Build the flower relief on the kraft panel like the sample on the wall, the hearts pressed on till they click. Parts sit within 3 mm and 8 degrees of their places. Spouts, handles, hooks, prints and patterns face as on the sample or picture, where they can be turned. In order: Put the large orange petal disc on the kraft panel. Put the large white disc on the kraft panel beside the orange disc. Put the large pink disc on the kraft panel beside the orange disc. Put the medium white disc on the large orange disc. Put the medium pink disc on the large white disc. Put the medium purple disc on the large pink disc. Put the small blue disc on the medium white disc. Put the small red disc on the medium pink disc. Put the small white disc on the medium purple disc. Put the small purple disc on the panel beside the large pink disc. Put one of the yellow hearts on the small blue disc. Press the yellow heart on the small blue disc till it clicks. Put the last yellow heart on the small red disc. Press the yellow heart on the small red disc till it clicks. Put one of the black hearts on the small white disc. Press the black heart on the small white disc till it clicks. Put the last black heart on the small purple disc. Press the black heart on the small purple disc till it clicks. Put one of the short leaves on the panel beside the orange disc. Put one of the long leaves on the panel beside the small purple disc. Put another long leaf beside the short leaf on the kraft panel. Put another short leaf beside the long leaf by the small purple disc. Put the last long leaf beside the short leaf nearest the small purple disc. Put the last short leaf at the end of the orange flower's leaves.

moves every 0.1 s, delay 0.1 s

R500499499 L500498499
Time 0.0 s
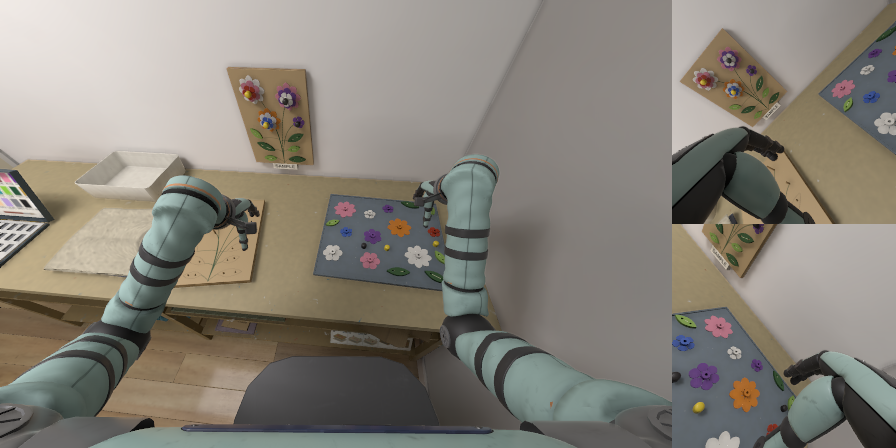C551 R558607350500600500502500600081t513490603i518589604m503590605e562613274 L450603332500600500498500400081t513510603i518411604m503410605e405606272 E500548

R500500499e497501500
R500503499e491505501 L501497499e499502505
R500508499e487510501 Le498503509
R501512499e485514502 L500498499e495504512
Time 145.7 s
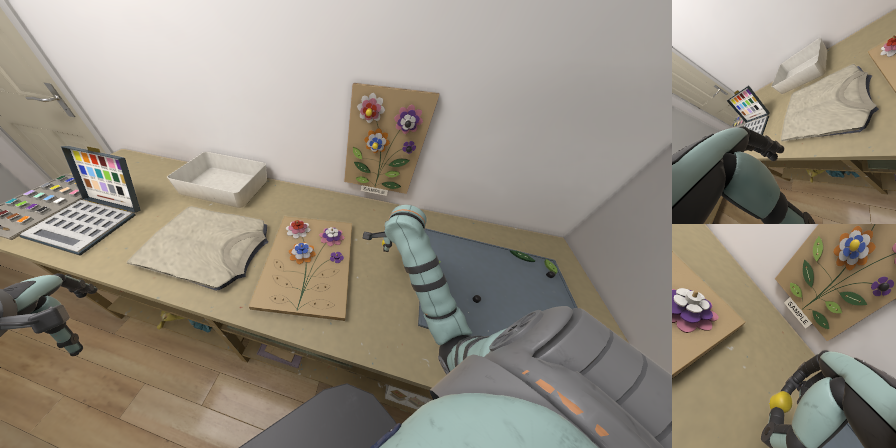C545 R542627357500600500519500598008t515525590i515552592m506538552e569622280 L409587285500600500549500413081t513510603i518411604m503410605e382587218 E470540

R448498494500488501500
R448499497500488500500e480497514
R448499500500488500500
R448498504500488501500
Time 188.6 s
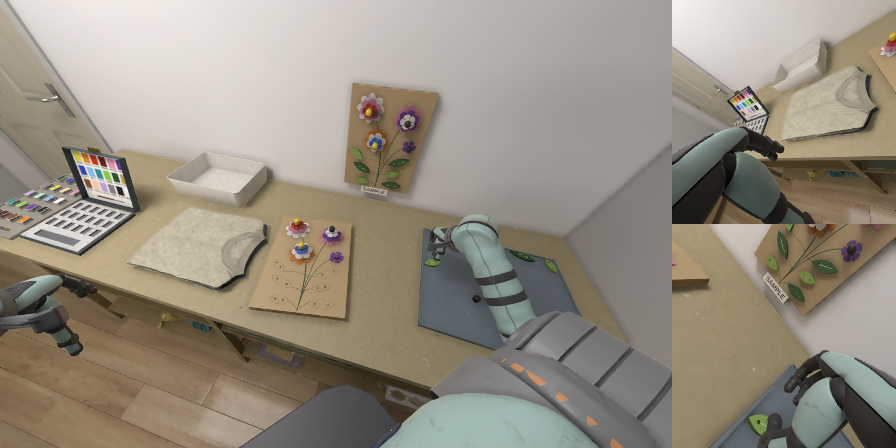C545 R581627351500600501512499599017t514519591i514560592m505537562e599612262 L408587285500600500549500413081t513510603i518411604m503410605e382588218 E470540

R541507467500502500500
R537508463500502499500e502493456
R534509462e498494457
R532510463499502500500e496493460
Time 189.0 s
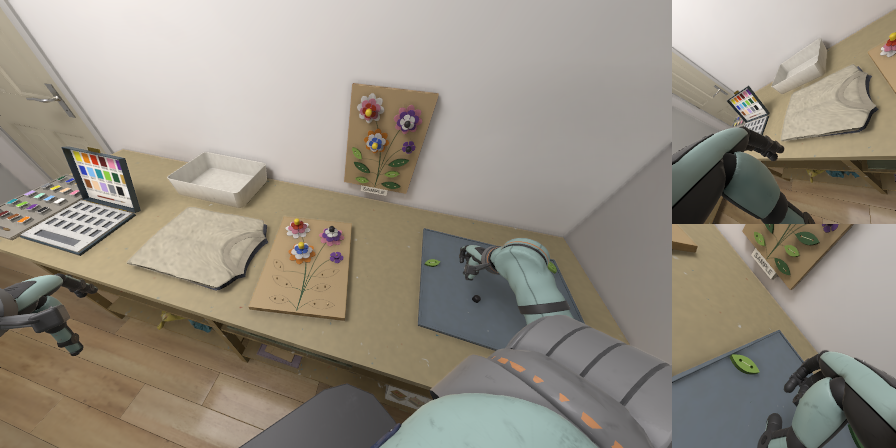C545 R600631337500600501515499599017t514519591i514560592m505537562e602608243 L408587285500600500549500413081t513510603i518411604m503410605e382588218 E470540

R524513472
R512516486
R503513495
R500506498
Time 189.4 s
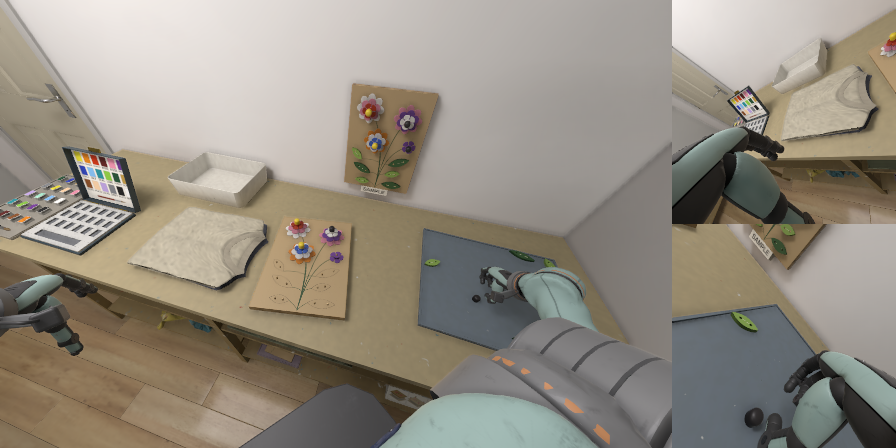C545 R610637325500600500517500599017t514519591i514560592m505537562e600606231 L408587285500600500549500413081t513510603i518411604m503410605e382588219 E470540

hold
hold
hold
R500505500
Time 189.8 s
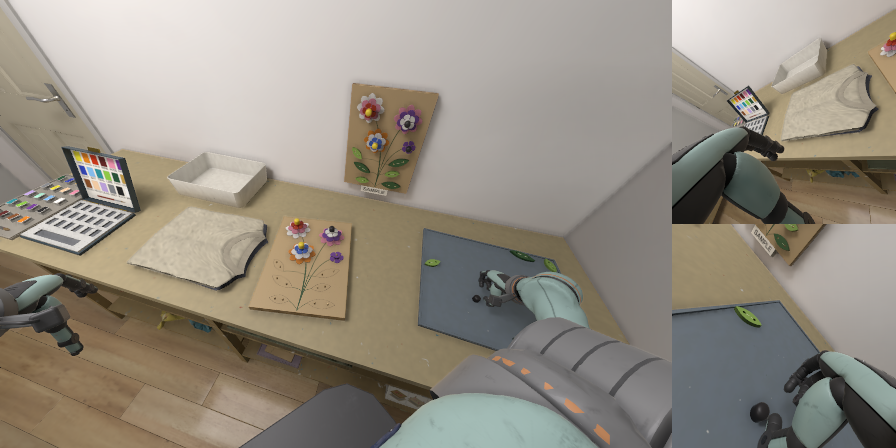C545 R610639325500600500517500599017t514519591i514560592m505537562e599607230 L408587285500600500549500413081t513510603i518411604m503410605e382588219 E470540

R500512500
R500516500
R500517500
R500513500
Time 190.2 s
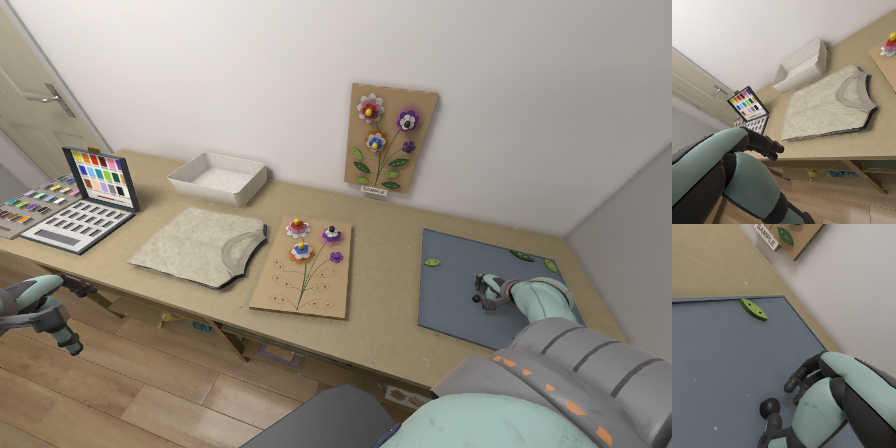C545 R610645325500600500517500599017t514519591i514560592m505537562e597608230 L408587285500600500549500413081t513510603i518411604m503410605e382588219 E470540

R501509499
hold
R500500499
hold
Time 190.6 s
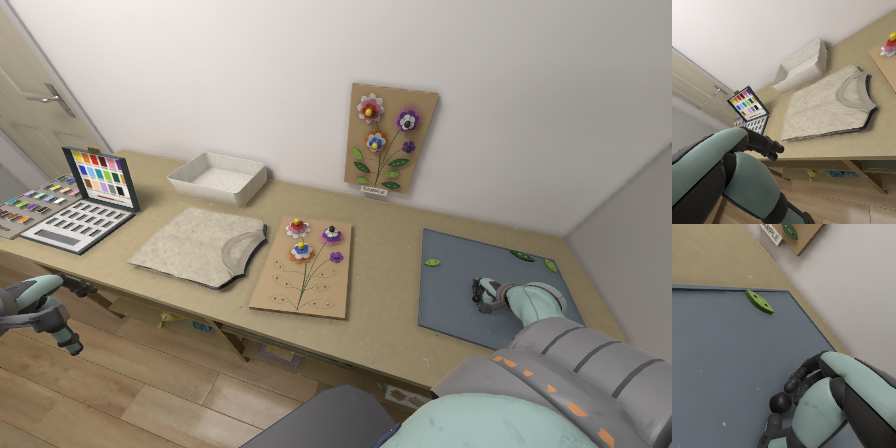C545 R610649325500600500517500599017t514519591i514560592m505537562e595610230 L408587285500600500549500413081t513510603i518411604m503410605e382588219 E470540

Rt501505500i501495500
hold
Ri501495500
Ri500495500
Rt500501500i500495500
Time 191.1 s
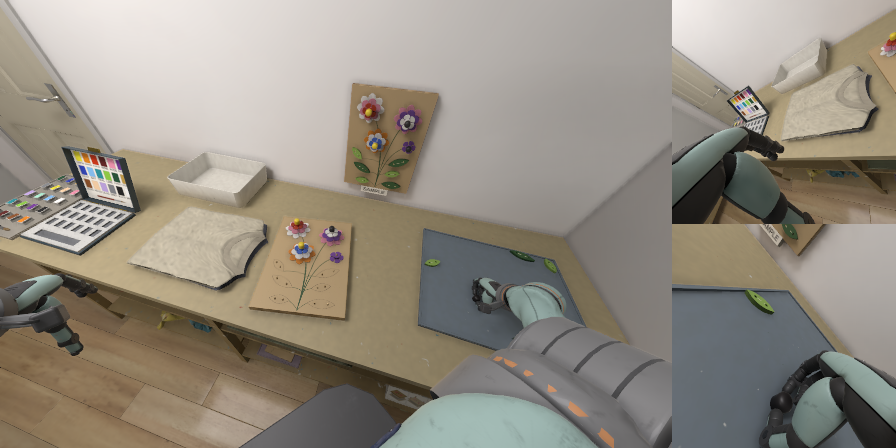C545 R610649325500600500517500599010t515523591i515555592m505537562e595610230 L408587285500600500549500413081t513510603i518411604m503410605e382588219 E470540

Rt500502500i501495500
Rt499500499i500499499
Rt500502498i501497498m500500498
Rt500503498m500500497
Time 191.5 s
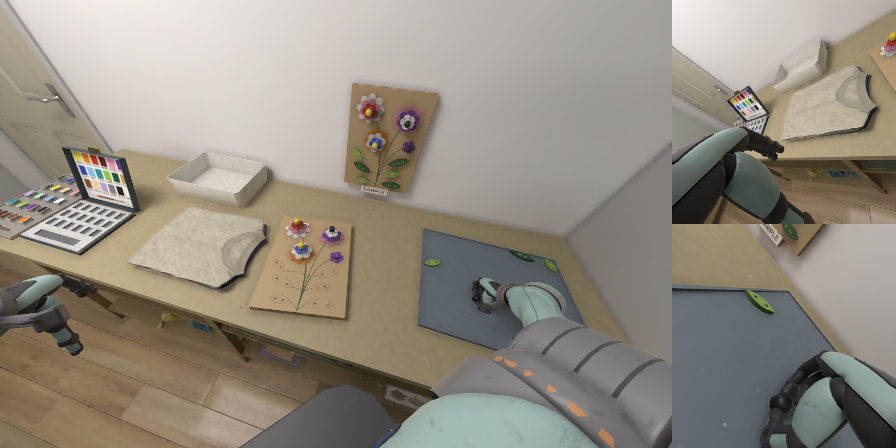C545 R610649325500600500517500599008t515523591i515552592m506537562e595610230 L408587285500600500549500413081t513510603i518411604m503410605e382588219 E470540

Rt501505498i501495498
Rm500500497
hold
Rm500500497
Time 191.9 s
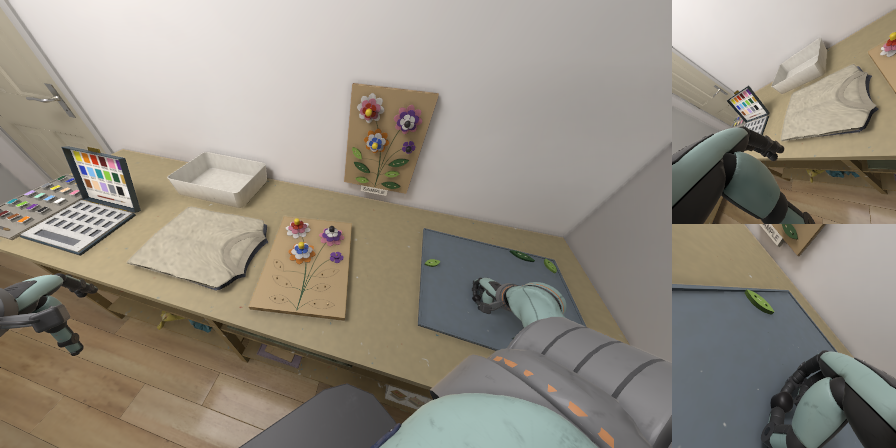C545 R610649325500600500517500599007t515525590i515551591m506537559e595610230 L408587285500600500549500413081t513510603i518411604m503410605e382588219 E470540

R500498499
R500497499
R500493499m500500498
R500488499
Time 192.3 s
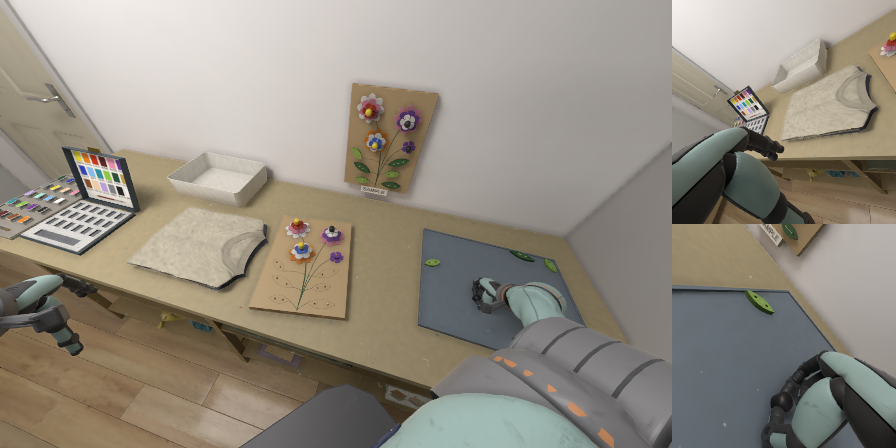C545 R610648325500600500517500599007t515525590i515551591m506537556e595610230 L408587285500600500549500413081t513510603i518411604m503410605e382588219 E470540

R499479501
R497466504m500501498e512493506
R489464513501498500500
R479471526501495500500
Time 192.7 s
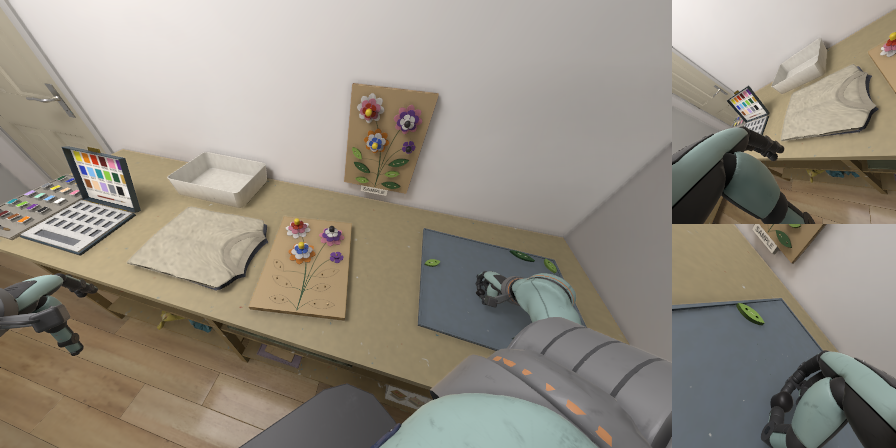C545 R609639326500600500517500599007t515525590i515551591m506537554e599607231 L408587285500600500549500413081t513510603i518411604m503410605e382588219 E470540

R471479534500494500500
R467484537500494500500
R463488535500494500500e500505543
R460491530500493500500e495507541
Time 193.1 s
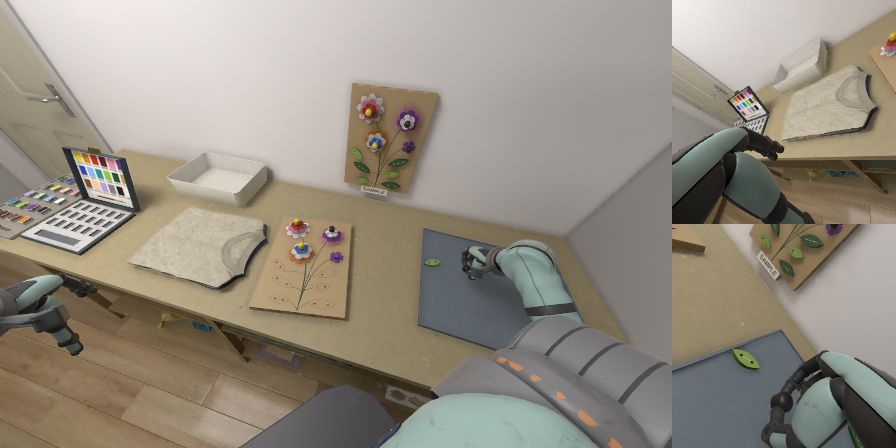C545 R598630340500600500509500600007t515525590i515551591m506538553e604607247 L408587285500600500549500413081t513510603i518411604m503410605e382588218 E470540

R456492526500493500500e492506538
R454494521501494501500e488507534
R452496517501494501500
R450498513500493500500
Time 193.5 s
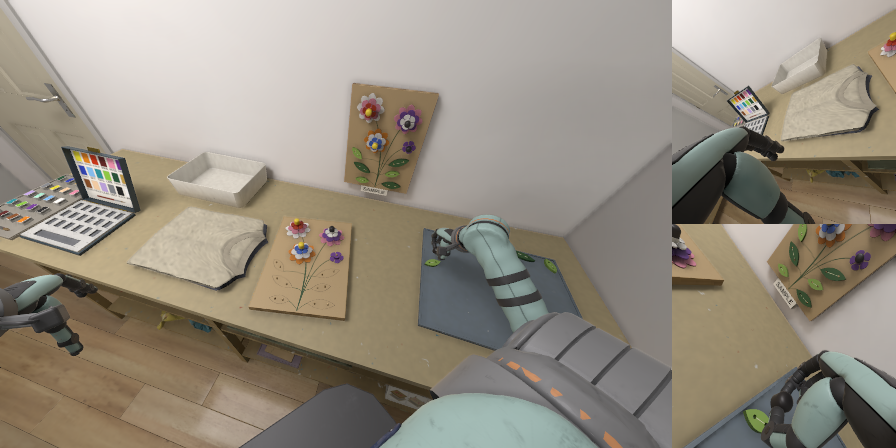C545 R579627353500600500499500600007t515525590i515551591m506538553e601610264 L408587285500600500549500413081t513510603i518411604m503410605e382587218 E470540

R449498509500493500500
R449499506500493501500
R448498503500493501500
R448498500501493501500e472509520
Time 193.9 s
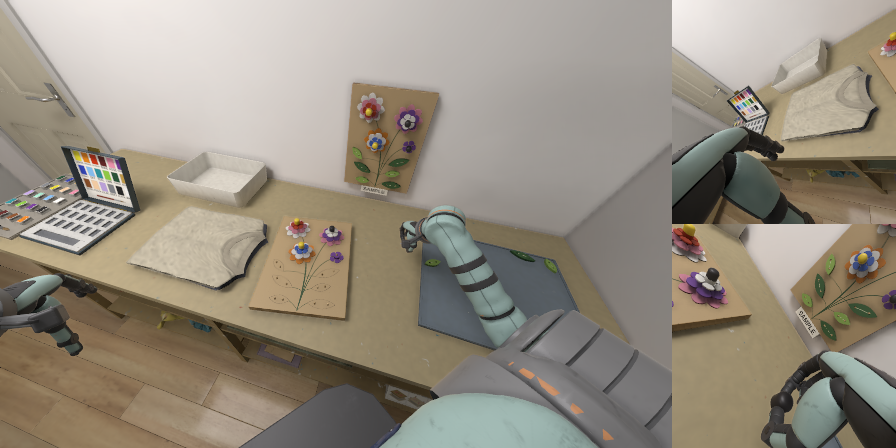C545 R556627358501600500489500599007t515525590i515551591m506538553e593612276 L408587285500600500549500413081t513510603i518411604m503410605e382587218 E470540

R448498499501493501500
R448498498500493501500
R448498498500492501500
R449499499500492500500
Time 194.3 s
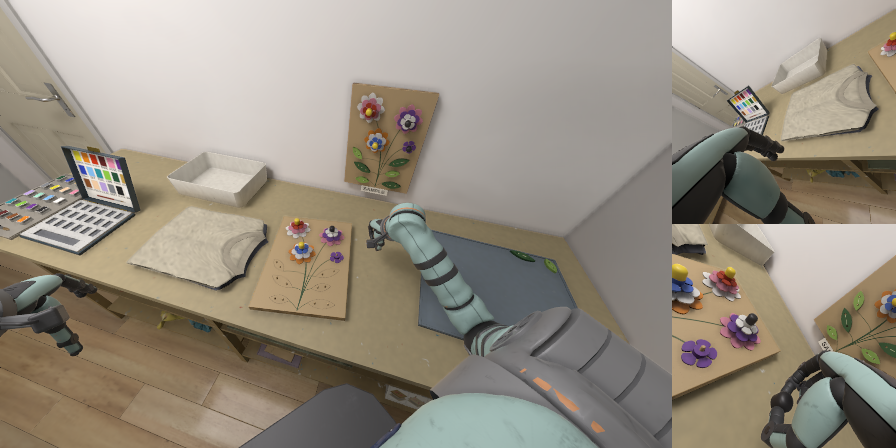C545 R533627358500600500478500598007t515525590i515551591m506538553e581616285 L409587285500600500549500413081t513510603i518411604m503410605e382587218 E470540

R453501499500493500500
R461505499500494501500
R474512499500495501500
R488520499
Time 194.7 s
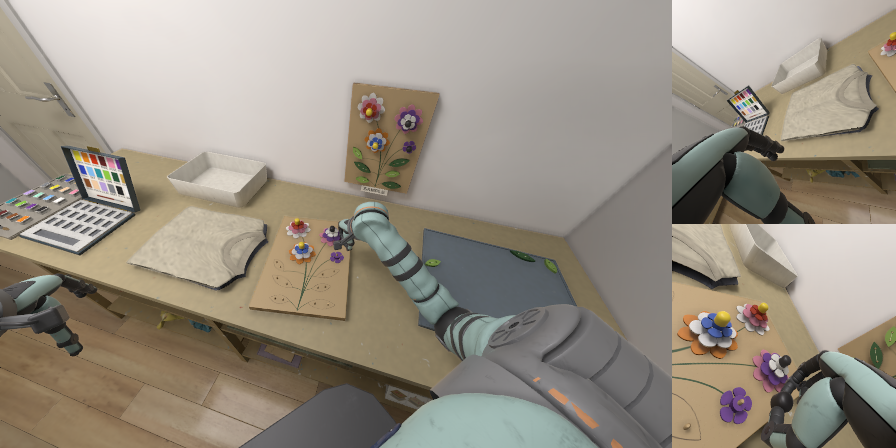C545 R512628358501600500468500595007t515525590i515551591m506538553e569617292 L409587285500600500549500413081t513510603i518411604m503410605e382587218 E470540

R497522499
R501520499
R501514499
R501505499
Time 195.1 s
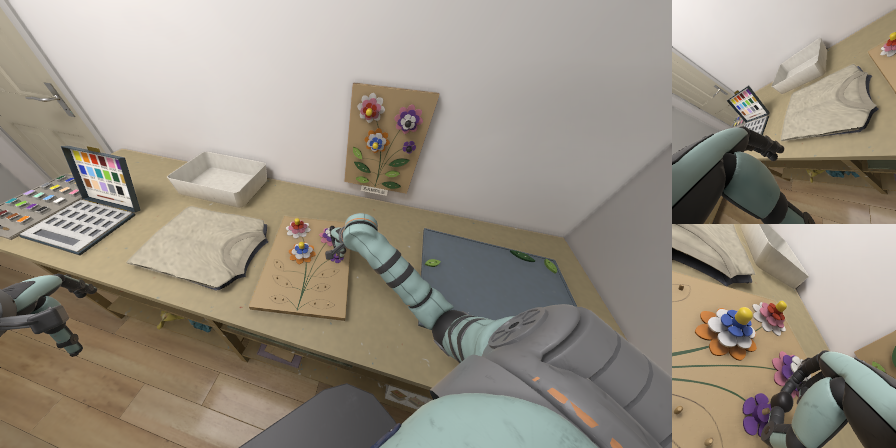C545 R509638358500600500466500594007t515525590i515551591m506538553e569618290 L409587285500600500549500413081t513510603i518411604m503410605e382587218 E470540

hold
hold
R501501499
R502503499
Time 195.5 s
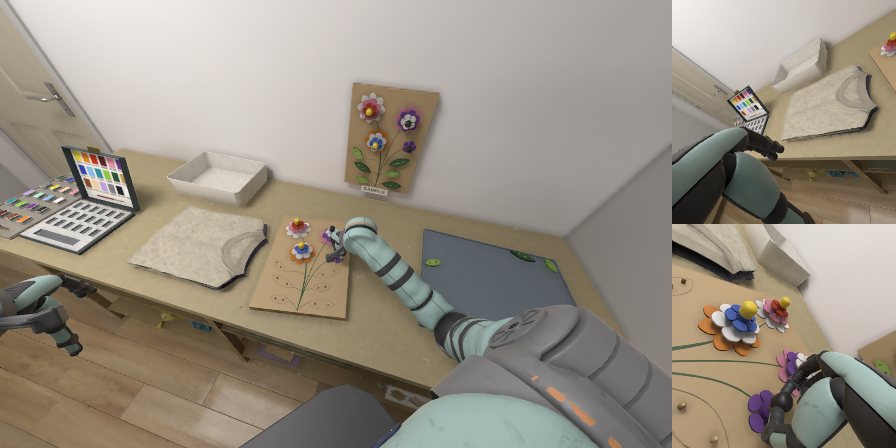C545 R509640358500600500466500594007t515525590i515551591m506538553e570618289 L409587285500600500549500413081t513510603i518411604m503410605e382587218 E470540

R502503500
R501502500
R500502499
R500503499
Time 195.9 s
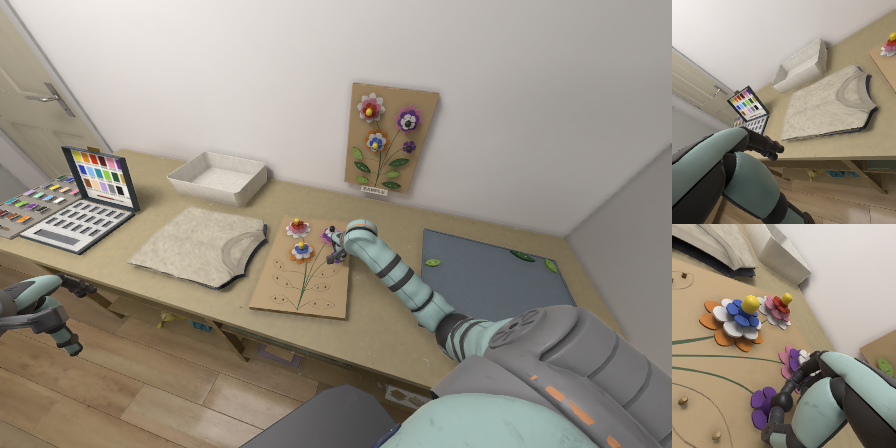C545 R509642358500600500466500594007t515525590i515551591m506538553e570618289 L409587285500600500549500413081t513510603i518411604m503410605e382587218 E470540

hold
hold
hold
Rt500502500i500497499
Rt500501500i500499500
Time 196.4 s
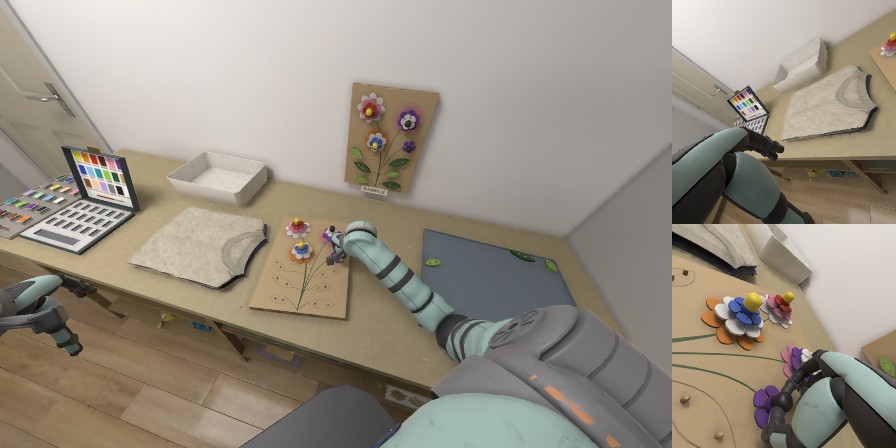C545 R509643358500600500466500594007t515525590i515551592m506538553e570619288 L409587285500600500549500413081t513510603i518411604m503410605e382587218 E470540

Rt500499500i500501500
Rt500498500i500502500
Rt500497500i500502499
Rt500497500i500503499
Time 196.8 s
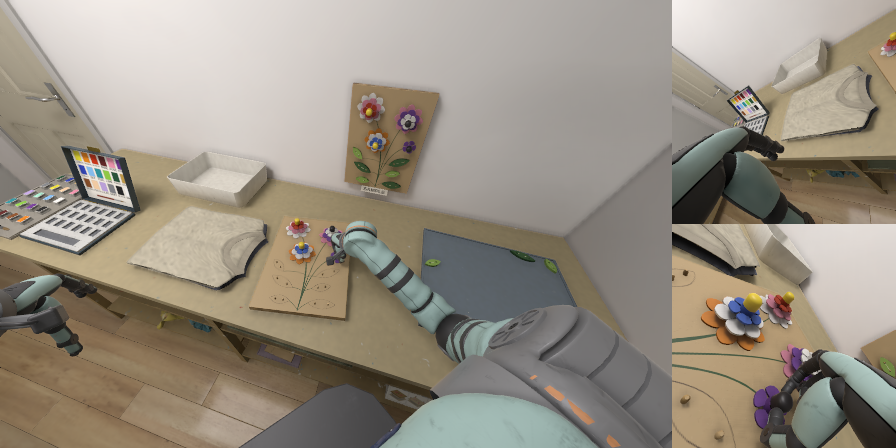C545 R509643358500600500466500594010t515523591i515553592m506538553e570619288 L409587285500600500549500413081t513510603i518411604m503410605e382587218 E470540

Rt500497500i500504500
Rt499499500i499504500m500499504
Rm500498506
Rm500499506
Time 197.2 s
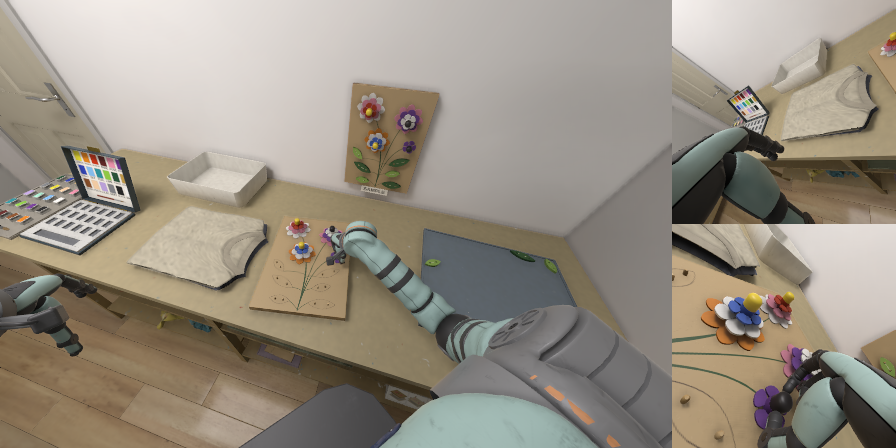C545 R509643358500600500466500594015t515520591i515558591m506537555e570619288 L409587285500600500549500413081t513510603i518411604m503410605e382587218 E470540

R501496499m500500505
R501491500m500500504
R501488500t501505500i501495500
R500488500
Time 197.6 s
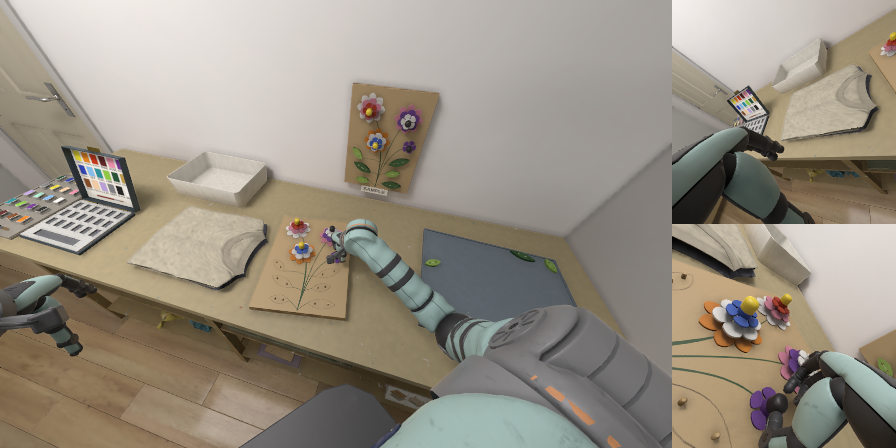C545 R509640358500600500466500594014t514521591i514558591m506536561e570618289 L409587285500600500549500413081t513510603i518411604m503410605e382587218 E470540

R500491499t500504500i500495500
R501495499t500502500i500495500
R501499499
R500503499t500502500i501495500
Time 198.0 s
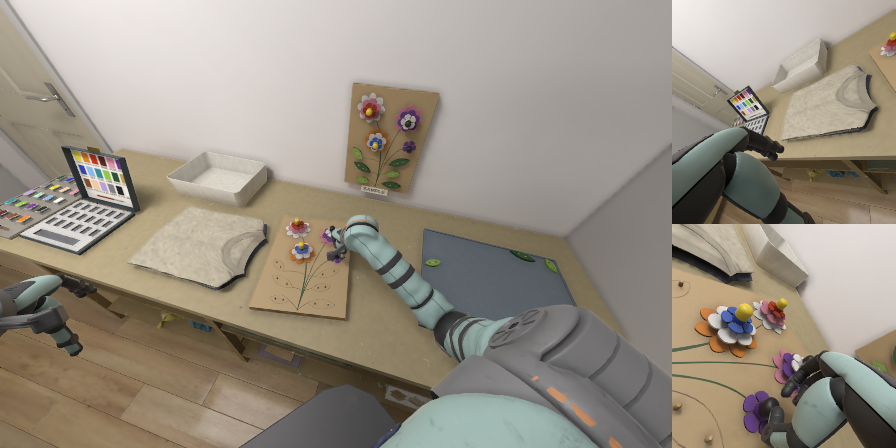C545 R509638359500600500466500594006t515526591i515552591m506536562e570618290 L409587285500600500549500413081t513510603i518411604m503410605e382587218 E470540

R500505499t500502500i501495500
R501506499t500503500i501495500
R501507499t500503500i500495500
R501510499t500504500
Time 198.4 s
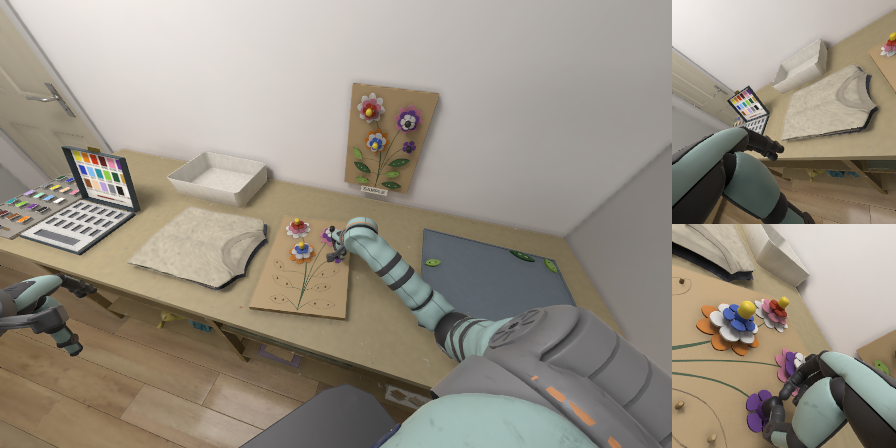C545 R509639359500600501466499594003t515527590i516548591m506536562e570618290 L409587285500600500549500413081t513510603i518411604m503410605e382587218 E470540

R501513500
R502515500t500505500
R502516499
Rt500504501
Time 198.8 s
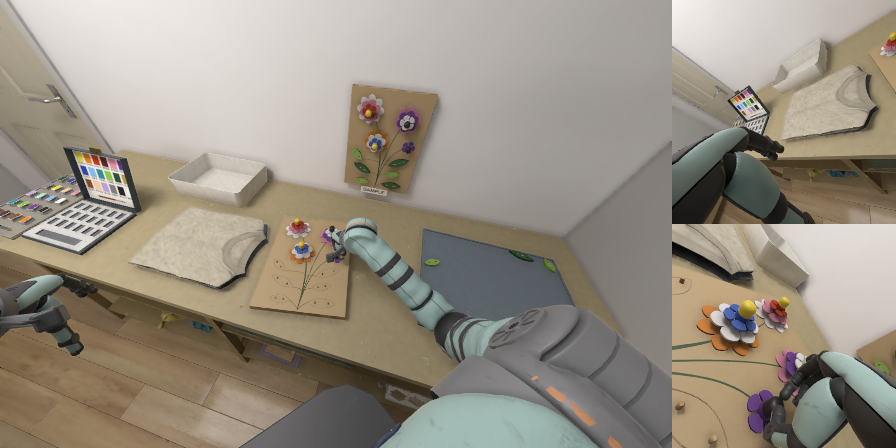C545 R509640360499600501466498594003t514527590i515548591m506536562e570619291 L408587285500600500549500413081t513510603i518411604m503410605e382588220 E470540

Ri500501501
Rt501504501
Rt501501502i500502502
R501509501
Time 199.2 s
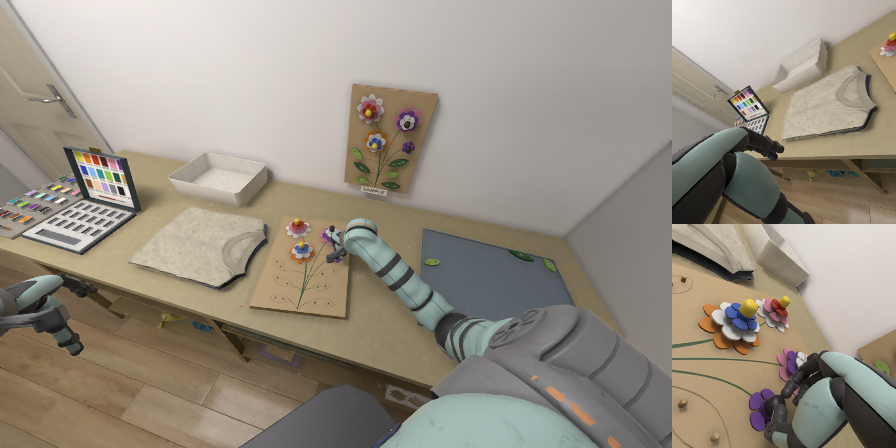C545 R509640360499600501466499594003t514528588i516550589m506536562e570619291 L408587285500600500549500413081t513510603i518411604m503410605e382588220 E470540

R501499501t500496503i499505503
R501485501t500492502i498509502
R502469500t499491502i498510501
R513465498t500496500i499504500
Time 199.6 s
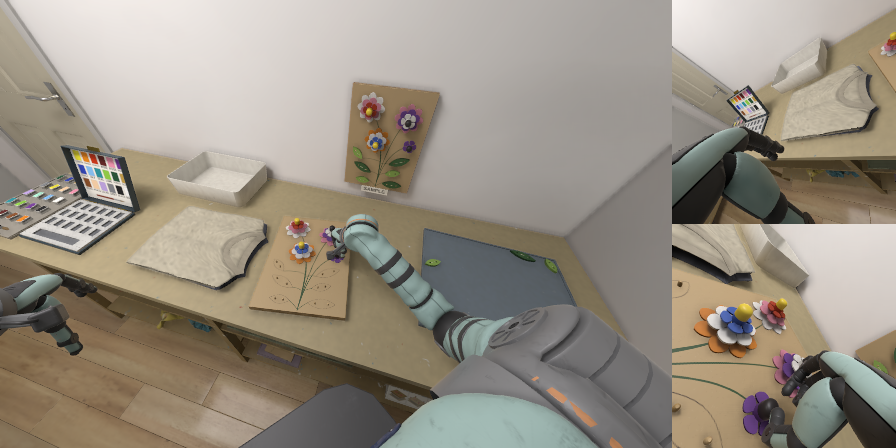C545 R509636359500600500466500594011t514523590i514556591m506536562e569618289 L409587285500600500549499413081t513510603i518411604m503410605e382587218 E470540

R532473497500502500500t499494500i499505500
R546485497500504500500
R551494498500504500500t500496500
R553498499500504500500
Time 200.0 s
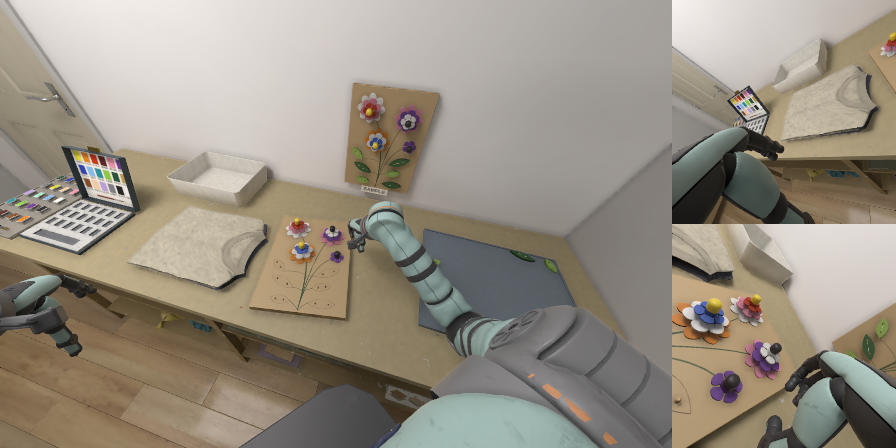C545 R524627358500600500469499595020t513516590i514562591m506536562e575617289 L409587285500600500549500413081t513510603i518411604m503410605e382587218 E470540

R553500499500504500500i500501500
R552500499500504499500
R552499498500504499500
R552499498500504499500
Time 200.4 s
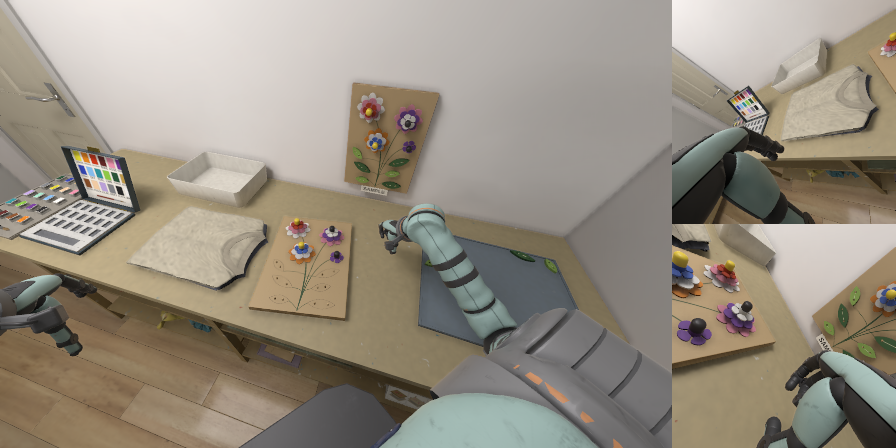C545 R547627358500600500475499597022t514516590i514563591m506536562e590613280 L409587285500600500549500413081t513510603i518411604m503410605e382587218 E470540

R552501498500504500500
R553504498500504500500
R552508498500504499500e512495479
R548512498500504499500
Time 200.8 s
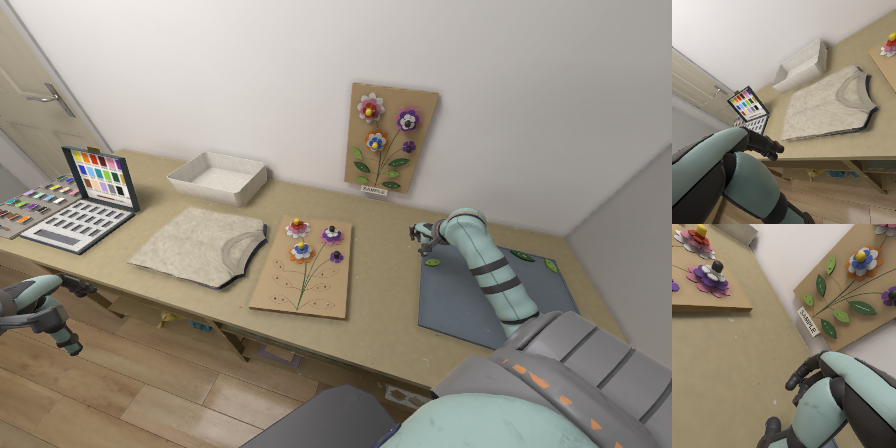C545 R571628357499600500481500598022t514516590i514563591m506536562e601609271 L408587285500600500549500413081t513510603i518411604m503410605e382587218 E470540

R544516498500504499500
R533518498
R516518499
R504513499
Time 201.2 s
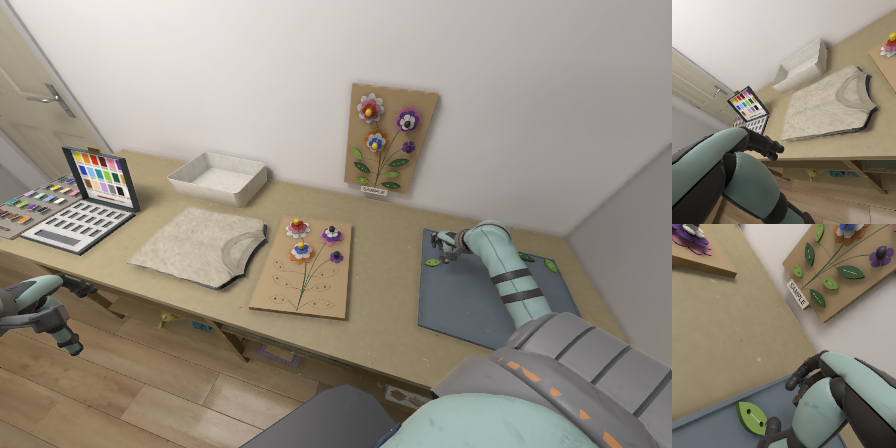C545 R587636356500600500485500599022t514516590i514563591m506536562e603608263 L408587285500600500549500413081t513510603i518411604m503410605e382588218 E470540

R500506499
hold
R499498499
hold
hold
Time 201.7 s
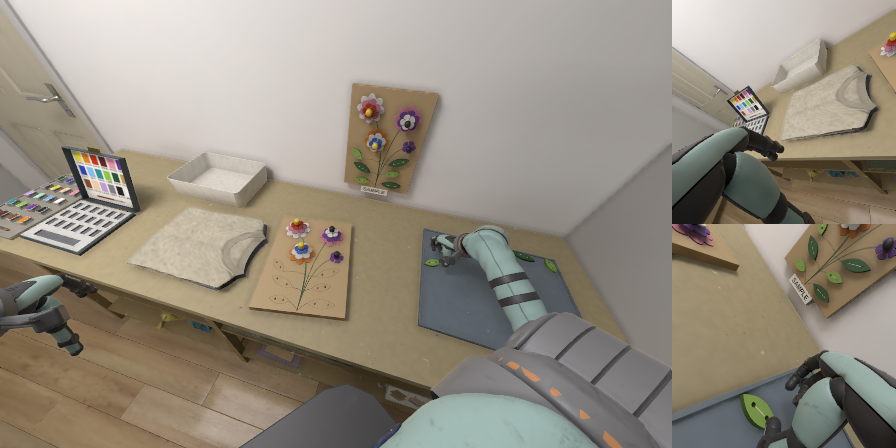C545 R588639356500600500485500599022t514516590i514563591m506536562e602609262 L408587285500600500549500413081t513510603i518411604m503410605e382588218 E470540

R500505499
R499512499
R499516499
R500517499e491508498
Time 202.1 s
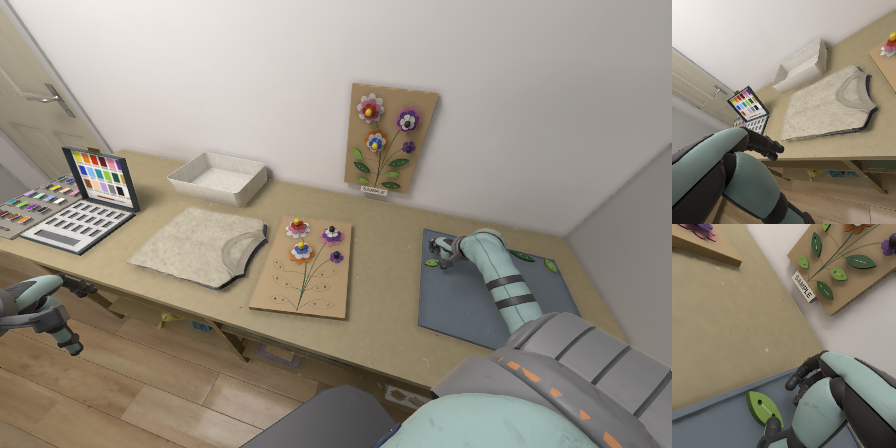C545 R588643357500600500485500599022t514516590i514563591m506536562e601610262 L408587285500600500549500413081t513510603i518411604m503410605e382588218 E470540

R500514499
R500509499
hold
hold
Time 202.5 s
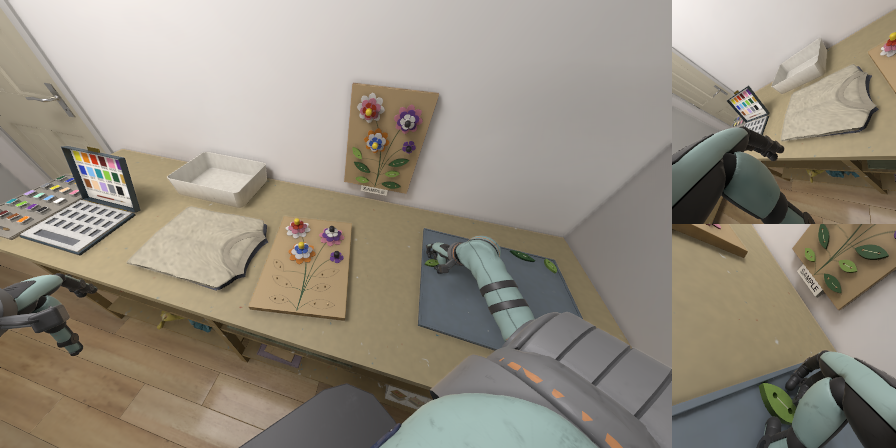C545 R588649356500600500485500599022t514516590i514563591m506536562e598612261 L408587285500600500549500413081t513510603i518411604m503410605e382587218 E470540

R500499499t500503500i500497500
Rt500505500i500495500
hold
Ri500495500
Rt500502500i500495500
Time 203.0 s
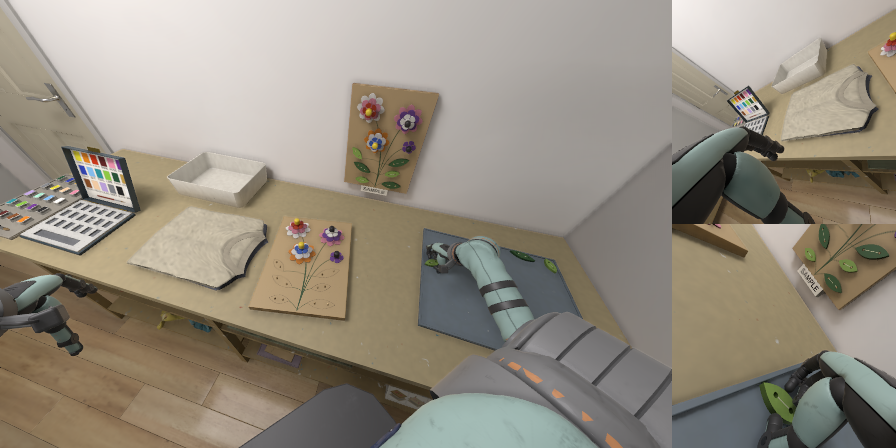C545 R588649357500600500485500599016t514519591i514559591m506536562e598612261 L408587285500600500549500413081t513510603i518411604m503410605e382587218 E470540

Ri501496500
Ri500500501
Rt500500499i500499499
Rt500503498i500497498m500500498
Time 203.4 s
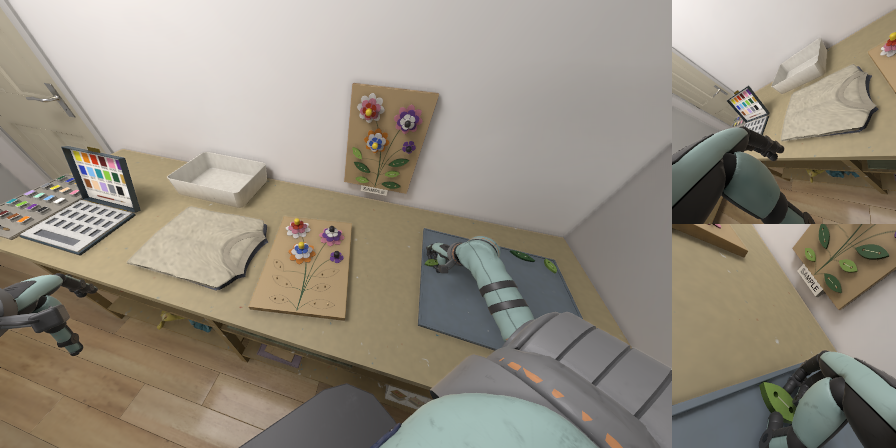C545 R588649357500600500485500599013t514521591i515556591m506536562e598612261 L408587285500600500549500413081t513510603i518411604m503410605e382587218 E470540

Rm500500497
Rt501504499i501495499
Rm500500497
hold
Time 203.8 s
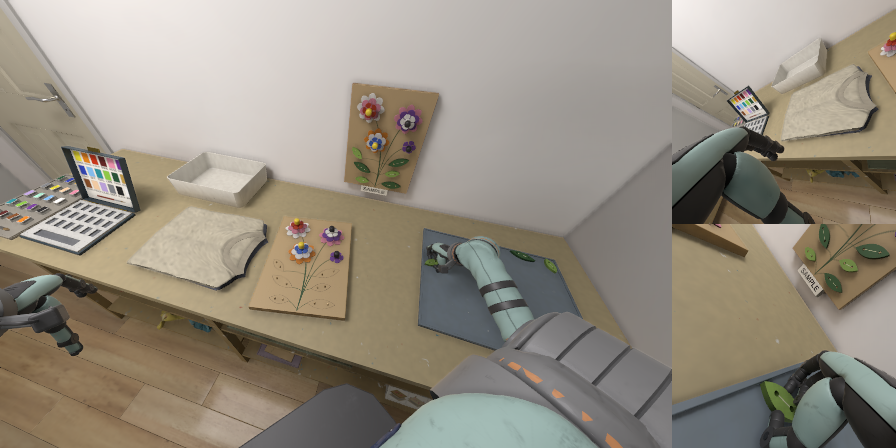C545 R588649356500600500485500599011t514522590i515556591m506536559e598612261 L408587285500600500549500413081t513510603i518411604m503410605e382587218 E470540

Rm500500497
hold
hold
R500498499m500500497
R500496499
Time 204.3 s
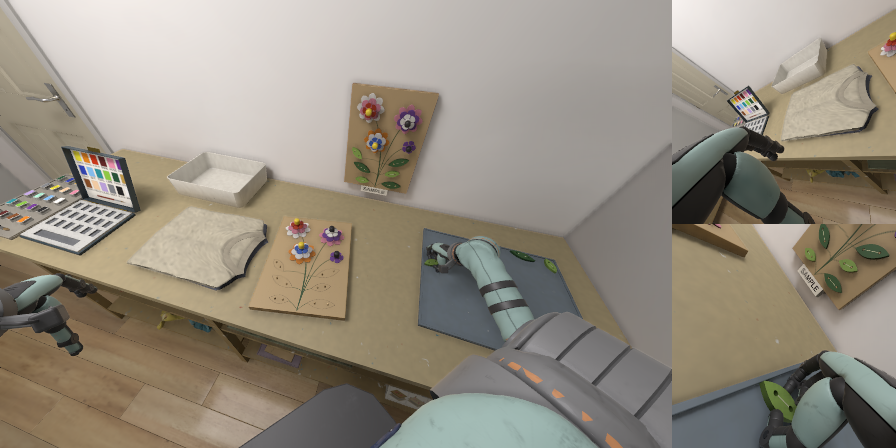C545 R588649357500600500485500599011t515522590i515555591m506536556e598612261 L408587285500600500549500413081t513510603i518411604m503410605e382587218 E470540

R500490499
R499482499500499501500
R496469499500498501500m500501499
R491461498500495500500
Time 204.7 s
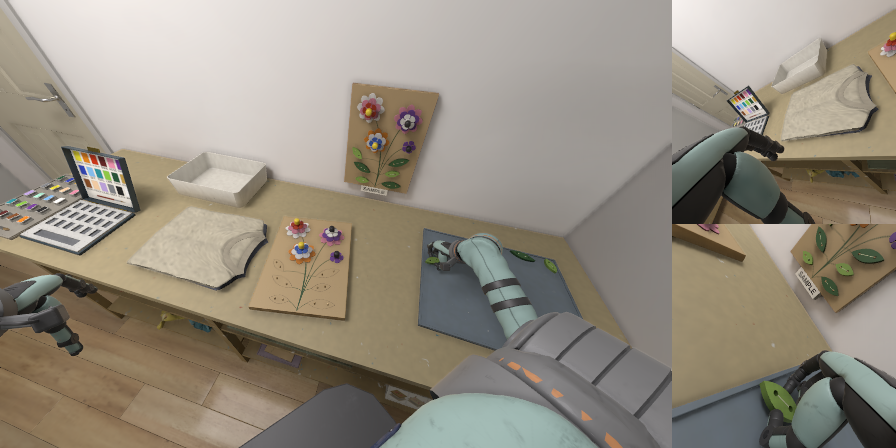C545 R587645356500600500484500599011t515522590i515555591m506536553e600611262 L408587285500600500549500413081t513510603i518411604m503410605e382587218 E470540

R478467497500490500500e509491510
R467478497500484500500e503495512
R462486497500482500500
R461490497500482500500
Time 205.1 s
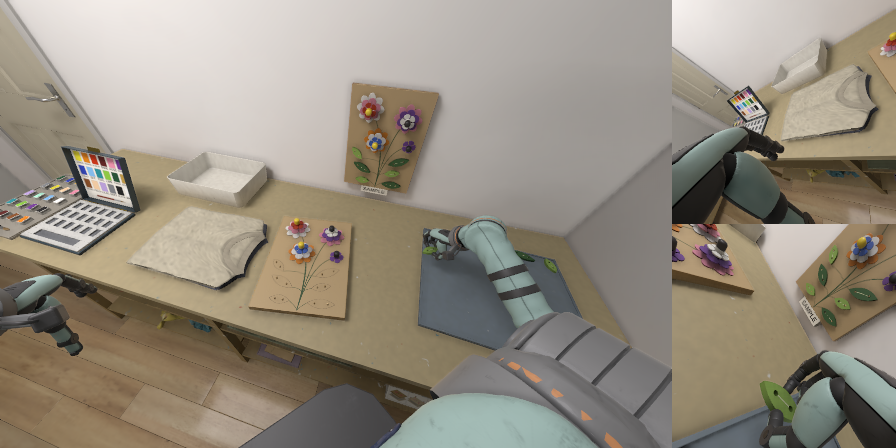C545 R578632356500600500469500595011t515522590i515555591m506537553e604607266 L408587285500600500549500413081t513510603i518411604m503410605e382587218 E470540

R462491497500481501500
R462492497500481501500
R461493497500481501500e493500520
R462494497500481500500e491501521
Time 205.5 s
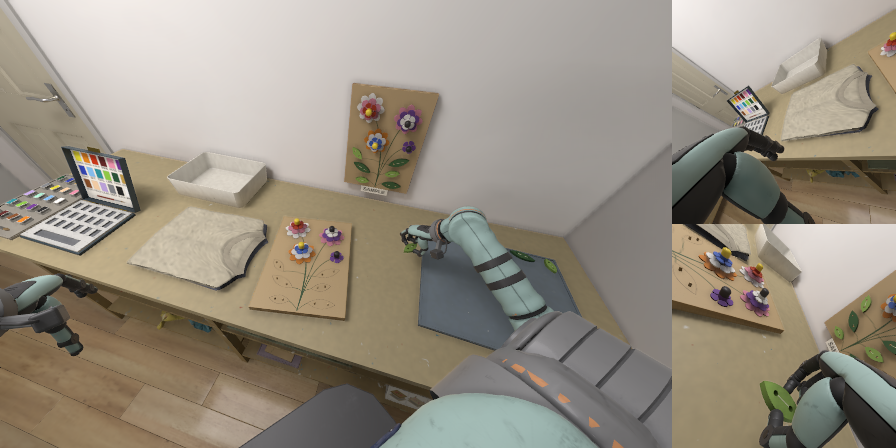C545 R561629355500600500444500583011t515522590i515555591m506537553e604605273 L408587285500600500549500413081t513510603i518411604m503410605e382588218 E470540

R462495497500482500500e491500521
R462496497500482501500e489500522
R462497497500481501500e486500522
R462498496500482501500e484501523
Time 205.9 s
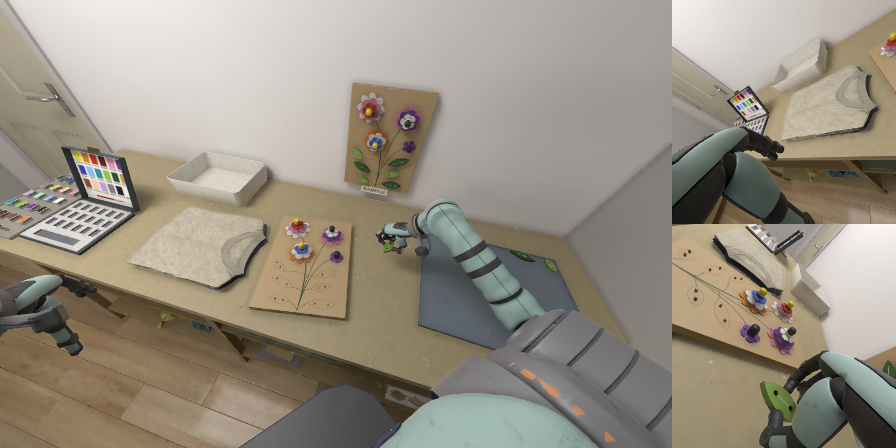C545 R544627354500600500423500563011t515522590i515555591m506537553e600605282 L408587285500600500549500413081t513510603i518411604m503410605e382587218 E470540

R462498496500482501500e482501523
R461498497500481501500e480501524
R461498497500482500500e478500524
R462499497500482500500e476500523
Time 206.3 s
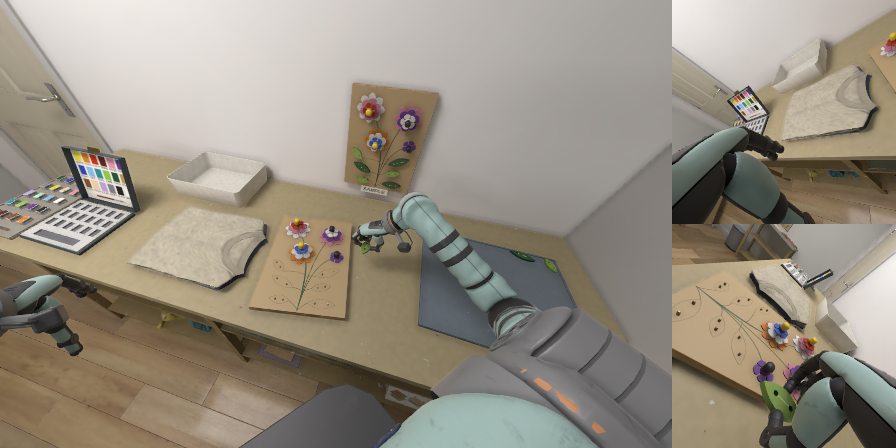C545 R527627353500600500408500539011t515522590i515555591m506537553e592605293 L408587285500600500549500413081t513510603i518411604m503410605e382587218 E470540

R462498497500482501500e474499523
R462498496500482501500e472499522
R462498496500482500500e469499521
R463498497500482500500e467497520
